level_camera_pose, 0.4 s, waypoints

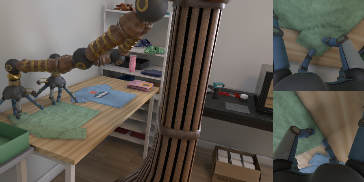R -488 623 1503, 0 100 0, 12 0 99, 40, tips 0 -30 179, 146 0 157, 0 30 179, -146 0 157. L -633 623 1255, 0 100 0, 61 0 -79, 40, tips 0 30 179, 143 0 161, 0 -30 179, -146 0 157. Base. Camera 1427, 3 32 95, 100 -9 0
R378656626500600500512500599040t500500500i500500500m500500500r500500500 L342656564500600500561500421040t500500500i500500500m500500500r500500500 B500500500

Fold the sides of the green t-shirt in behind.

R378657626500600500511500599040t500501499i501500500 L342657564500600500561500421040i504500496r499500499
